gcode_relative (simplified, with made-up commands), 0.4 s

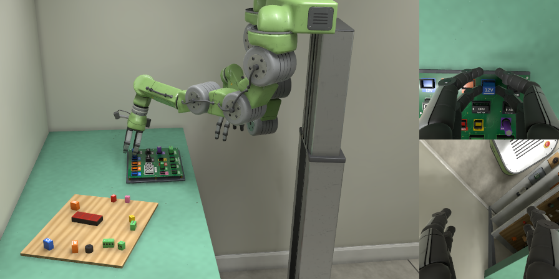R 189 -439 43, 0 0 -100, 50 87 0, 126, tips 18 -74 147, 18 74 147, -18 74 147, -18 -74 147. L 565 -169 62, 26 5 -97, 18 -98 0, 19, tips 18 18 147, 18 -18 147, -18 -18 146, -18 18 146. Base. Camera 182 1585 805, 4 -93 -37, -100 -5 2

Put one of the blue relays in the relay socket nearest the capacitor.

T2 G91 G1 X0.2 Y0.8 Z-6.8
T2 M100 (ring) 0.0 -0.9 0.5
